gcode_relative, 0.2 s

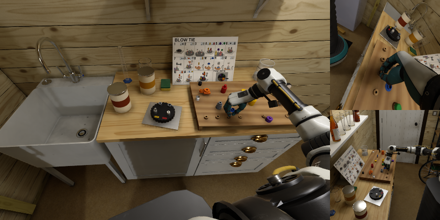R 392 -517 986, 0 0 -100, 50 86 0, 4, tips 15 35 124, 24 54 125, 6 54 125, -10 40 63, -21 39 57. Base. Head -21 48. Camera 65 -35 1548, 62 -24 -75, -36 -93 0

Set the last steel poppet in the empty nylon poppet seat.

G91 G1 X-0.8 Y0.3 Z12.8 A0.0 B0.0 C0.0 S0.0
M100 (ring) 0.0 -0.1 -2.3
